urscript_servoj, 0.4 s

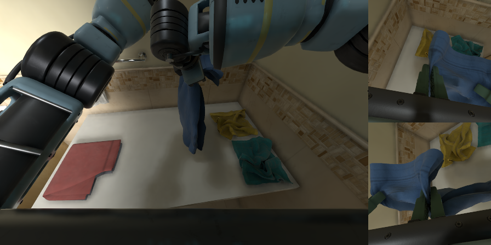R joints 135 8 -102 94 -106 99 -17, 532 -53 1232, 66 -38 -65, -75 -25 -61, 6. L joints 115 -7 -45 23 79 -86 -48, 657 -34 1281, 22 -61 -76, -97 -23 -10, 5. Torso joints 491. Base. Head 0 46. Camera 129 0 1416, 70 0 -72, 0 -100 0
servoj([2.3504, 0.1479, -1.7887, 1.6425, -1.8524, 1.7264, -0.2888]) # right
rq_move(241) # right
servoj([2.0095, -0.1166, -0.7782, 0.4081, 1.3776, -1.4988, -0.8375]) # left
rq_move(242) # left
set_torso([0.491])
set_base([0.000, 0.000, 0.0000])
set_head([-0.0009, 0.8011])

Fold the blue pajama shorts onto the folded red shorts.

servoj([2.3506, 0.1482, -1.7880, 1.6433, -1.8519, 1.7271, -0.2868]) # right
rq_move(245) # right
servoj([2.0082, -0.1151, -0.7784, 0.4125, 1.3774, -1.4989, -0.8353]) # left
rq_move(238) # left
set_base([0.000, 0.000, -0.0001])
set_head([-0.0009, 0.8021])
